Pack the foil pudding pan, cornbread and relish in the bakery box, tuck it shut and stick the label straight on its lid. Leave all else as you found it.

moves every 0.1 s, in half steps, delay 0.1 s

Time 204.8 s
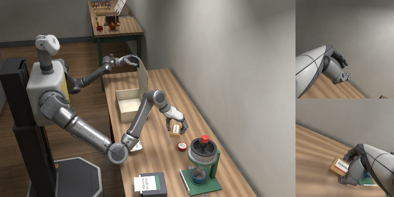C533 R540722521500600500599500486051t513517634i525584636m506584636r489583632e464730483 L482705693584516448446523419025t515470634i525429636m507428636r489428631e355755688

hold
R499498499
hold
Rt503513498i500492499
B496501502
Rt504513498 B486502508
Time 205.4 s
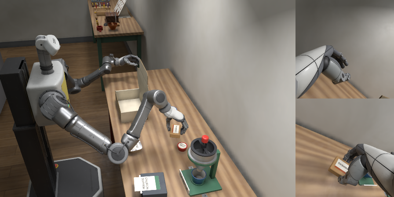C533 R540722521500600500599500486051t513517634i525584636m507584636r489583632e464730483 L482705693584516448446523419025t515470634i525429636m507428636r489428631e355755688

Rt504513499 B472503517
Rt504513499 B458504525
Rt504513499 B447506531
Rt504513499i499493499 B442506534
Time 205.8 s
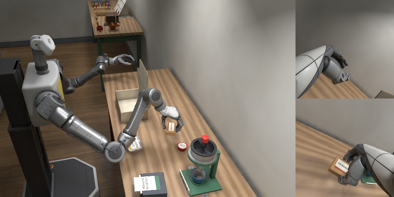C533 R532723529500600500600500490051t513517634i525583636m507584636r489583632e456730487 L466705697586516452449523417025t515470634i525429636m507428636r489428631e338755686

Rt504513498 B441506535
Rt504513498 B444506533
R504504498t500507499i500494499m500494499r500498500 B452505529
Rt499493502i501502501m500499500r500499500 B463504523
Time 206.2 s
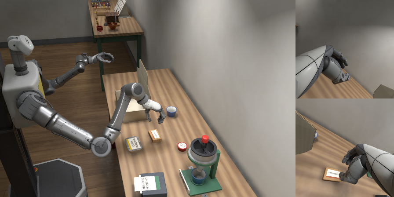C533 R509722543500600500600500500034t515529633i524577635m506581635r489581631e439729494 L426704705591515461458523412025t515470634i525429636m507428636r489428631e301755681

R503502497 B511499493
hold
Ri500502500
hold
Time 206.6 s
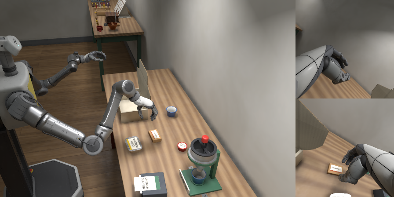C533 R505719543502600500600498501040t514523634i525578636m506579635r489580631e437729494 L421703704591515461459524412025t515470634i525429635m507428636r489428631e299755680

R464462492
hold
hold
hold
